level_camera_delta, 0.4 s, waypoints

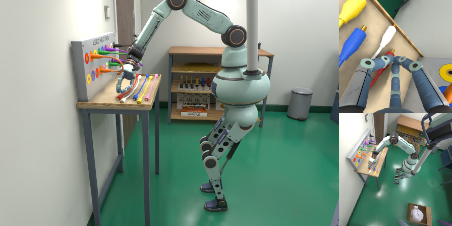R -251 375 1296, -27 67 -69, -93 -36 1, 3, tips 0 -13 147, 3 1 147, -11 6 147. Base. Camera 1245, 1 36 93, 100 -1 0

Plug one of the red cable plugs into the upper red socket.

R517497495500500500497t500509500i498499499m508495500 B500500500
